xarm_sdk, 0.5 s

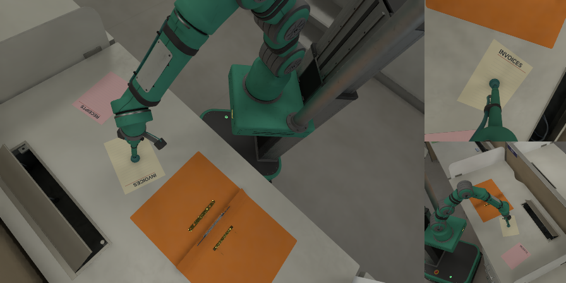R 553 298 -9, 14 9 -99, 33 94 13, 40. Camera 389 557 782, -15 -39 -91, -99 3 15
arm.set_servo_cartesian([552.6, 298.1, -9.0, 172.5, 6.0, 159.9])
arm.set_gripper_position(850)

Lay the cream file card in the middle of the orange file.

arm.set_servo_cartesian([551.3, 297.8, -9.2, 172.5, 6.1, 160.0])
arm.set_gripper_position(0)
